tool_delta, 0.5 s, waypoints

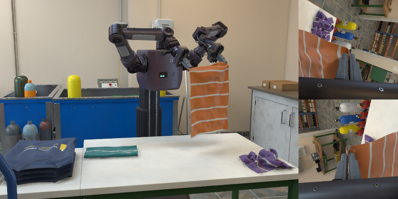R 211 94 1660, 40 56 -73, -27 83 49, 2. L 421 73 1776, 40 56 -72, 27 -83 -49, 2. Base. Camera 1349, 0 16 99, 100 0 0

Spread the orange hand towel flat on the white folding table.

R500500500500500500498 L500500499500500500498 B500500349
